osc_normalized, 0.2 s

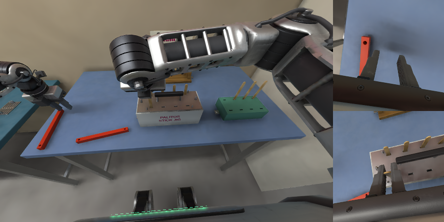R 432 36 197, 64 0 -77, 0 -100 0, 11. L 504 457 52, 17 1 -99, 6 -100 0, 36. Base. Head -4 50. Camera 117 -5 445, 64 -4 -76, -7 -100 0

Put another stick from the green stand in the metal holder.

[0.001, -0.002, -0.207, 0.013, -0.001, 0.012, 1.00, 0.000, 0.000, 0.000, 0.000, 0.000, 0.000, 0.35, 0.000, 0.000, 0.000, 0.000, 0.000]
